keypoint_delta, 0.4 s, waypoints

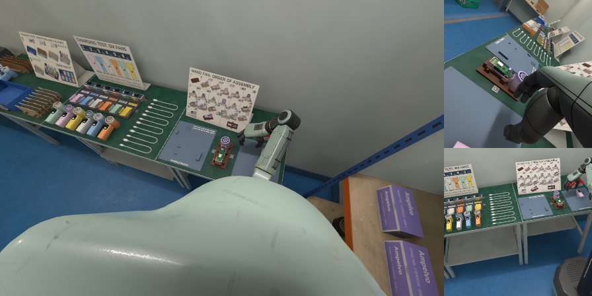R 151 746 458, 1 100 5, -95 -1 31, 61, tips 19 16 148, 31 96 150, 8 96 150, -13 48 80. Base. Head 19 60. Camera 1649, 0 87 50, 100 0 0

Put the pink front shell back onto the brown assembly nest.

R589535467509499511500500512t500500500i499501500m500500500r500500500 B500500500 E499500
